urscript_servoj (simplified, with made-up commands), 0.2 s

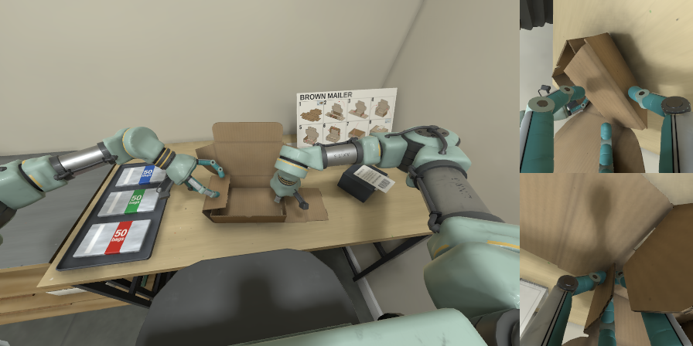R joints 86 36 -99 121 -148 99 154, 479 -140 18, 32 -3 -95, 10 100 0, 0, tips 0 -8 145, 5 4 145, -4 5 145. L joints 84 46 -90 99 -79 67 102, 484 90 89, -10 -68 -72, 16 70 -69, 72, tips 0 44 146, 38 -22 146, -38 -22 146. Torso joints 287. Base. Camera 104 -9 524, 69 -9 -72, -13 -99 0
right: servoj([1.5051, 0.6235, -1.7328, 2.1122, -2.5857, 1.7316, 2.6857])
right: rq_move(255)
right: set_thumb([0.000, -0.008, 0.145])
right: set_index([0.005, 0.004, 0.145])
right: set_middle([-0.004, 0.005, 0.145])
left: servoj([1.4577, 0.7942, -1.5642, 1.7284, -1.3755, 1.1767, 1.7805])
left: rq_move(127)
left: set_thumb([0.000, 0.044, 0.146])
left: set_index([0.038, -0.022, 0.146])
left: set_middle([-0.038, -0.022, 0.146])
set_torso([0.287])
set_base([0.000, 0.000, 0.0000])

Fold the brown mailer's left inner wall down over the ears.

right: servoj([1.4903, 0.6233, -1.7383, 2.0978, -2.5864, 1.7194, 2.6815])
right: rq_move(211)
right: set_thumb([0.000, 0.013, 0.131])
right: set_index([-0.021, -0.011, 0.123])
right: set_middle([0.021, -0.012, 0.122])
left: servoj([1.5209, 0.7234, -1.6154, 1.7586, -1.4713, 1.1767, 1.9145])
left: set_thumb([0.000, 0.043, 0.146])
left: set_index([0.038, -0.021, 0.146])
left: set_middle([-0.038, -0.021, 0.146])
set_base([0.000, 0.000, -0.0005])
